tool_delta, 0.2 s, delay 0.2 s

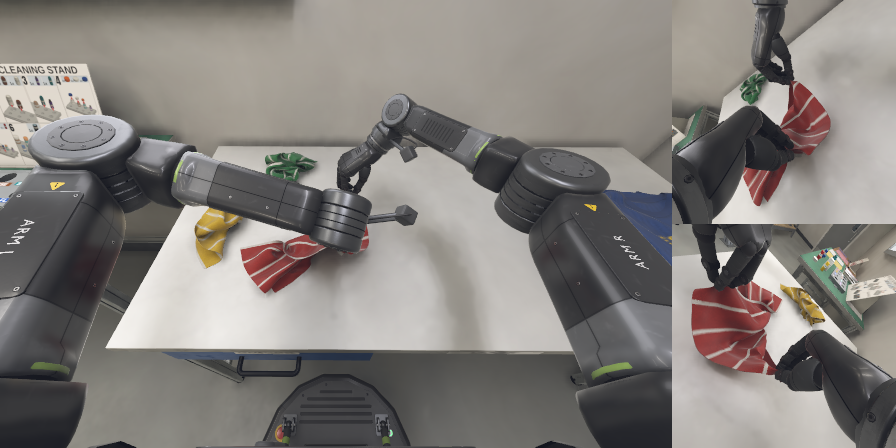R 45 448 481, 0 100 1, -98 0 -18, 0, tips 16 43 125, 19 54 125, 5 51 126, -12 47 122, -28 49 109. L 6 434 310, 0 100 0, 15 0 -99, 0, tips 14 -37 126, 21 -51 126, 4 -48 126, -13 -47 122, -28 -49 109. Base. Head 0 47. Camera 1361, 0 77 64, 100 0 0

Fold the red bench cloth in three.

R512478443500500511500t504536480i500482491m500489494r500500500l500500500 L488500451500500509500t501487496i499508497m500503498r500500500l500499500 B500500500
